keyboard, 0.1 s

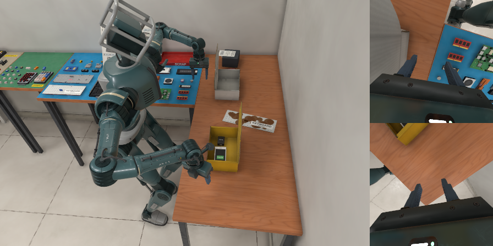R -7 956 646, 16 98 8, 83 -9 -56, 50. L 12 967 1381, -1 100 -8, -99 0 13, 69. Base. Camera 1099, -6 70 71, 100 8 0

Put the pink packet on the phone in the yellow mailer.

L> d4 f1 w23
